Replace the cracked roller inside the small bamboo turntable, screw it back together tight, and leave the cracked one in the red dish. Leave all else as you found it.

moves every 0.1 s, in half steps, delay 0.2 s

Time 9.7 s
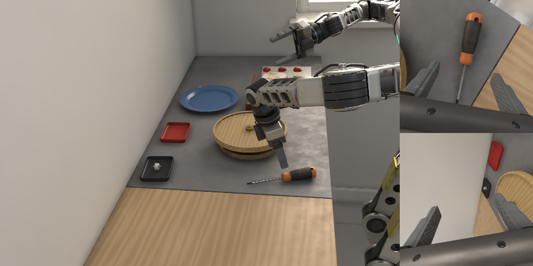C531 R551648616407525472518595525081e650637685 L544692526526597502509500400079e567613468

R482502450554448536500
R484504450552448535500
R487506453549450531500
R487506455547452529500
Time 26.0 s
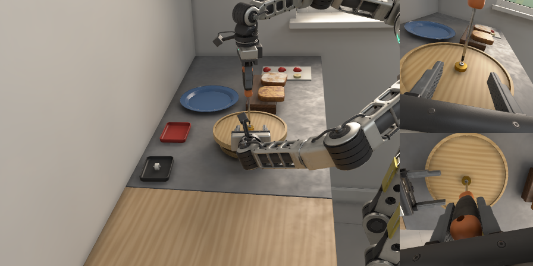C531 R526659581500600499505501600033e588602618 L527688565511518598599499489069e571649468

R502500502500618500500e505484495
R503500504500618500500
R504502501500616500500
R502504500500608500500
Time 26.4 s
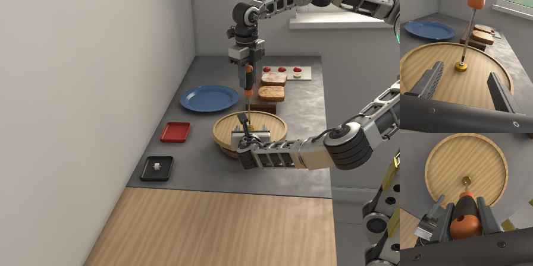C531 R527659581500600500581500559033e589599617 L527688565511518598599499489069e571649468

R502508500500568498500
R500510500500516500500
R500508500500454500500
R498504500500406500500
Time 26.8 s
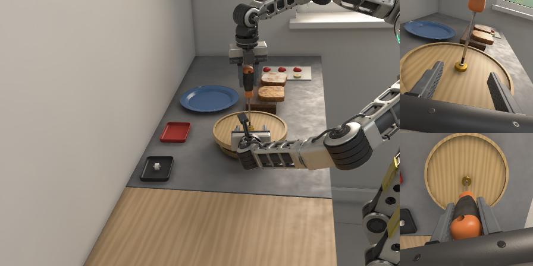C531 R527660581500600500600500500033e589597616 L527688565511518598599499489069e571649468

R498504500500386500500
R498504498500384500500
R498504498500382500500
R500504498500382500500
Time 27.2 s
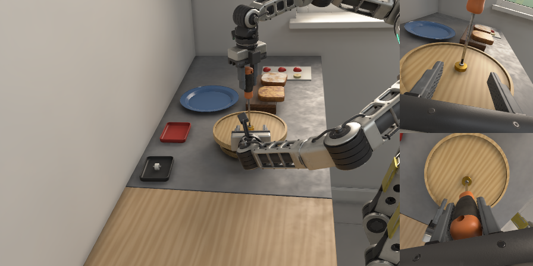C531 R527660581500600500577501563033e589600618 L527688565511518598599500489069e571649468

R500504498500382500500
R500504498500382500500e496508499
R500504500500382498500
R502504498500382500500
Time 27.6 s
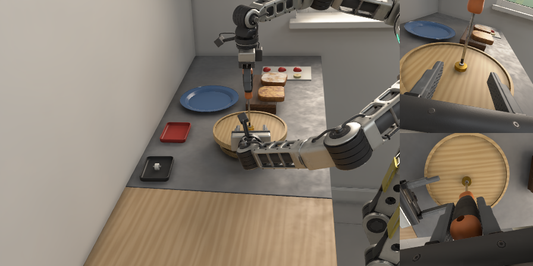C531 R526660580500600500500500600033e588602618 L527688565511518598599500489069e571649468

R502504500500382500500
R502504500500382500500
R502504500500382500500
R502504500502382500500
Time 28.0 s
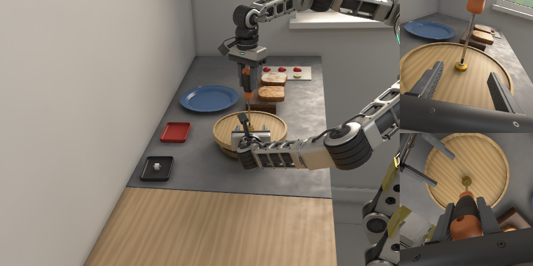C531 R527660580500600499423500563033e588604619 L527688565511518598599500489069e571649468

R502504502500382500500
R502504502500380500500
R502504502500380500500
R503504504500382500500e501502508
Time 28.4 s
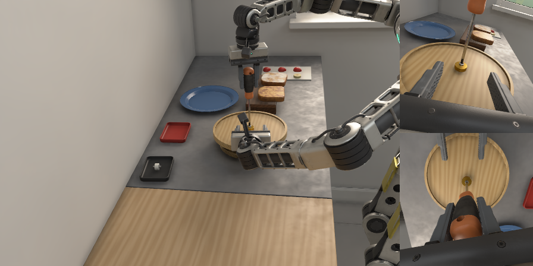C531 R527660580500600499402500480033e587606620 L527688565511518598599500489069e571649468

R501504504500382500500
R501504504500382500500
R501504504500382500500
R501504504500390500500
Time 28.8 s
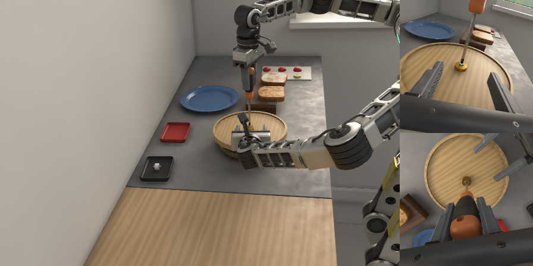C531 R528660580500600500454500411033e587607621 L527688565511518598599500489069e571648468

R500504502500432500500
R500504500502474500500
hold
R500504500500500500500
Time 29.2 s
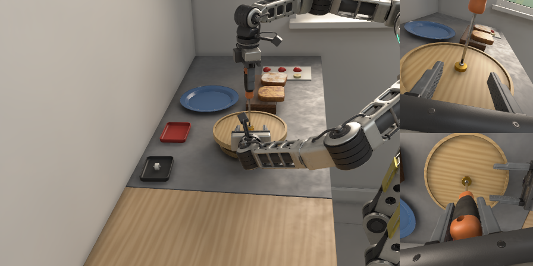C531 R528660581500600499516499401033e587608622 L527688565511518598599500489069e571649468

hold
hold
R500496500
R500488500500508500500
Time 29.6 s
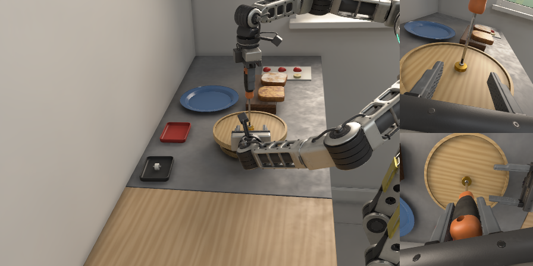C531 R528660581500600500516500401033e587608622 L527688565511518598599500489069e571649468

R500488500500550500500
R500494498500594500500
R499500496500612500500
R499500496500616500500
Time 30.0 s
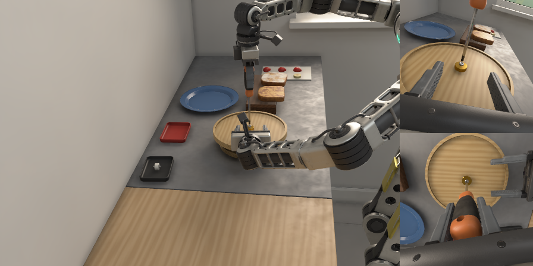C531 R528659581500600500490500400033e587607622 L527688565511518598599499489069e571649468

R498498498500618500500e503488493
R496498501500618500500
R498498498500616500500
R498500498500616500500
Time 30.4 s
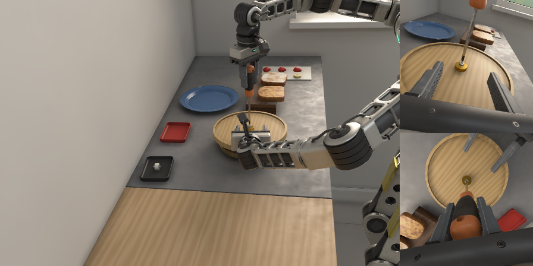C531 R527658580500600500417500444033e587606620 L527688565511518598599499489069e571649468

R498500500500618500500
R498500500500618500500
R496500501500616500500
R496500503500616500500e503488493
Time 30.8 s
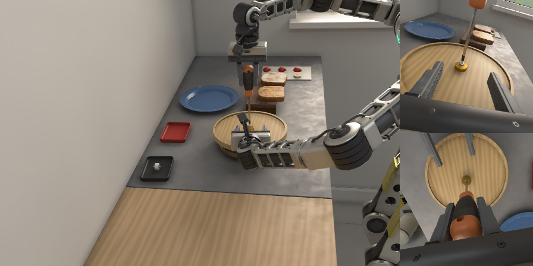C531 R527658580500600500404500529033e588604619 L527688565511518598599499489069e571649468

R498500502500618500500
R500498502500618500500
R500498502500616500500
R501500504500616500500
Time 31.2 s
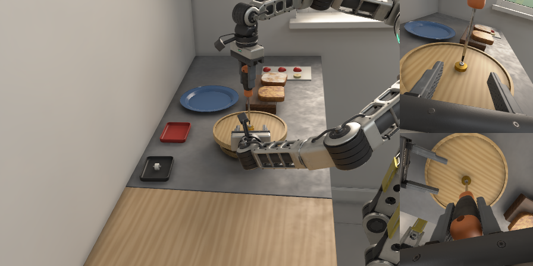C531 R526659580500600500462500593033e588602618 L527688565511518598599500489069e571649468

R501500504500618500500
R501500504500618500500
R500498502500618500500
R502500502500616498500
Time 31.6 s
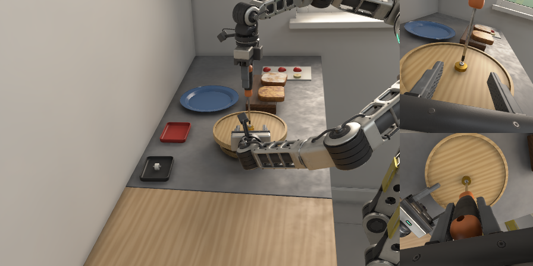C531 R526659581500600500548501588033e589600618 L527688565511518598599499489069e571649468

R504502501500616498500e505484491
R502504500500610500500
R502508500502568500500
R502510500500516500500
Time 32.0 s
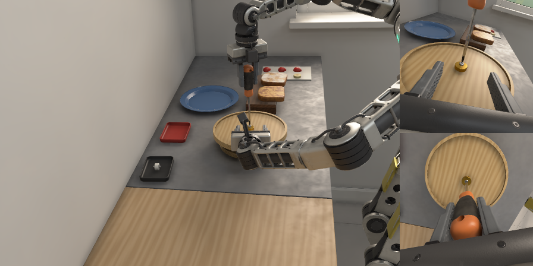C531 R527659581500600499598500519033e589598617 L527688565511518598599499489069e571649468

R500508500500454500500
R498504500500406500500
R498504498500386500500
R498504498500382498500
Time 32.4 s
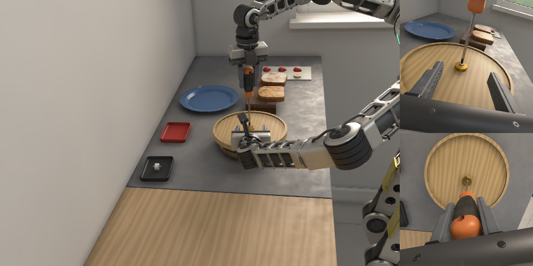C531 R527660581500600500597500524033e589598617 L527688565511518598599500489069e571649468

R498504498500382498500
R500504498500382500500
R500504498500382500500
R500504498500380500500
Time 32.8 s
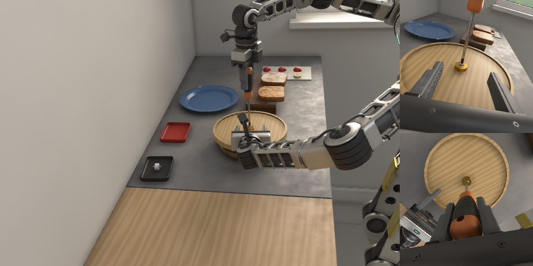C531 R526660581500600500543500590033e588601617 L527688565511518598599500489069e571649468

R500504500500380500500
R502504500500382500500
R502504500500382500500
R502504500500382500500e498504502
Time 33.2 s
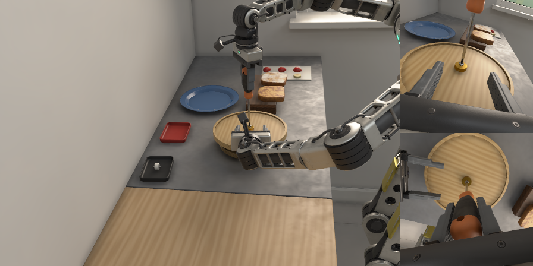C531 R526660580500600499457500590033e588603618 L527688565511518598599500489069e571649468

R502504500500382500500
R502504500502380500500
R502504502502380500500
R502504502500382500500
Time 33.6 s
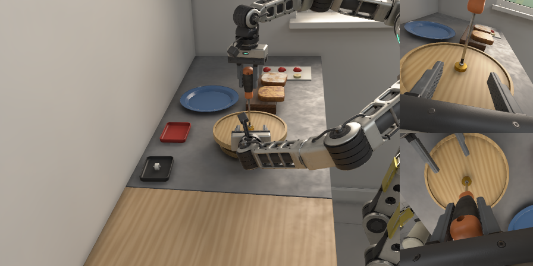C531 R527660580500600499403500524033e588604619 L527688565511518598599500489069e571649468

R503504504500382500500
R503504504500382500500
R501504504500382500500
R501504504500382500500
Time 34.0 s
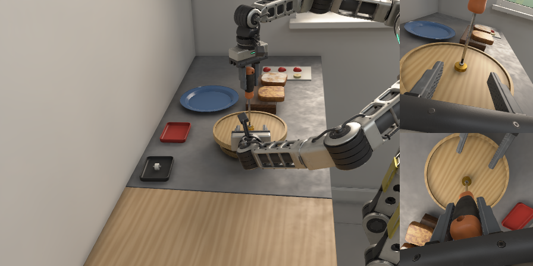C531 R528660580500600500420500440033e587606620 L527688565511518598599500489069e571649468

R501504504500380500500
R500504502500388500500
R500504502500430500500
hold
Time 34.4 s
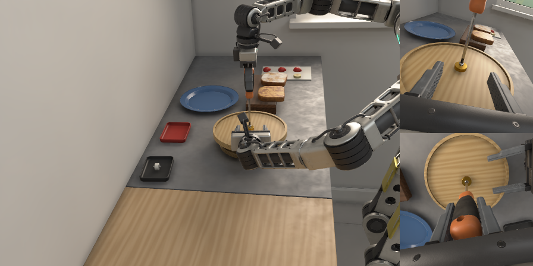C531 R528660581500600499496499400033e587608622 L527688565511518598599500489069e571649468

hold
hold
R500496500
R500488500502506500500
R500488498502548500500e505484493
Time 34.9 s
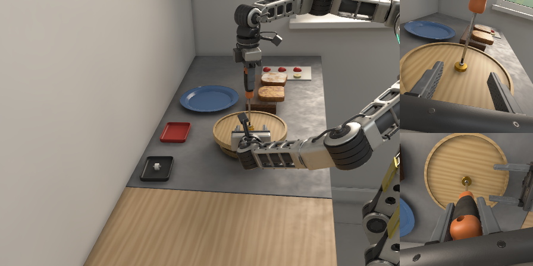C531 R528660581500600499516499401033e587609622 L527688565511518598599500489069e571649468

R499494496500594500500
R500498498500614500500
R498500498500616500500
R498500498500616500500
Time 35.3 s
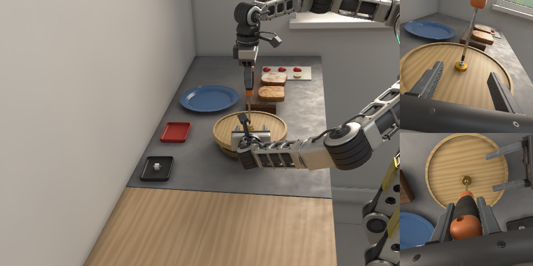C531 R528658580500600500469500405033e587606621 L527688565511518598599499489069e571649468

R498500498500618500500
R498500498500618500500
R498498498500616500500
R498498500500616500500
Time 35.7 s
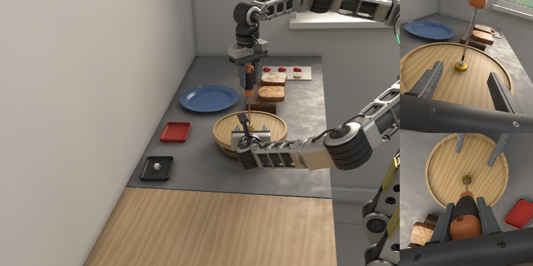C531 R527658580500600500407500464033e587605620 L527688565511518598599500489069e571649468

R498500502500618500500e504486497
R498500502500618500500
R498500500502616500500
R498500500502616500500
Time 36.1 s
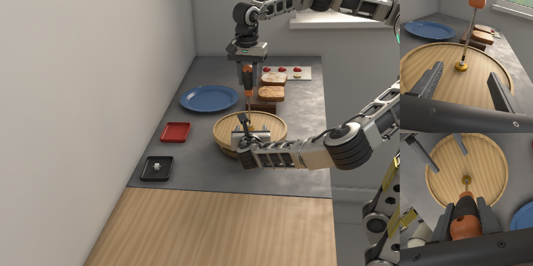C531 R527658580500600499413500549033e588604619 L527688565511518598599500489069e571649468

R498498502500618500500
R499498504500618500500
R499500504500618500500
R500500502500616500500
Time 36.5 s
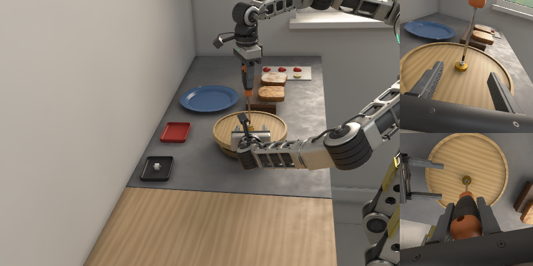C531 R526658580500600500483500599033e588602618 L527688565511518598599499489069e571649468

R503500504502616500500
R502498502502618500500
R502500502500618500500e505482493
R502502502500616500500
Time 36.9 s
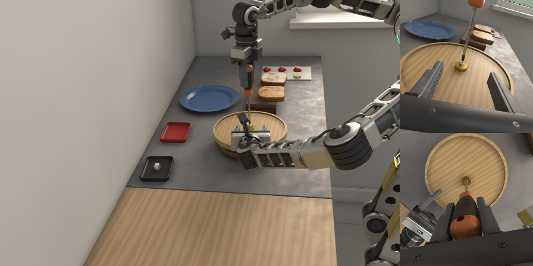C531 R526658581500600500566500575033e589600617 L527688565511518598599499489069e571649468

R504504499500608500500
R502508500500568500500
R500510500500516500500
R500508500500454500500
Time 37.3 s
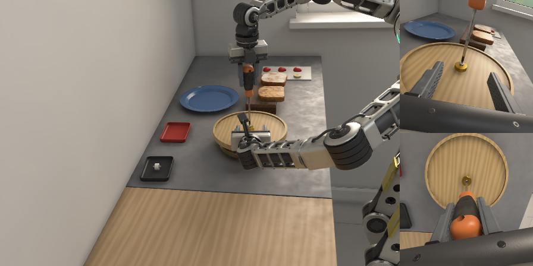C531 R527659581500600500600500504033e590597616 L527688565511518598599500489069e571649468

R498504500500408500500
R498504500500388500500
R498504498500382500500
R498504498500380500500
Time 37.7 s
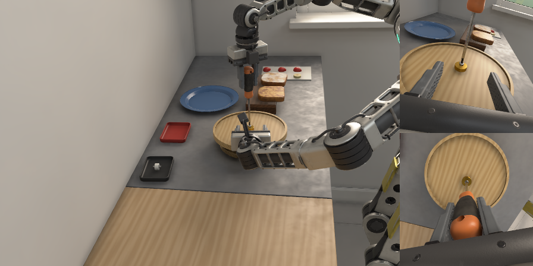C531 R527660581500600500590500544033e589598617 L527688565511518598599500489069e571649468

R498504498500382498500
R500504498500382500500
R502504498500382500500
R500504500500382500500
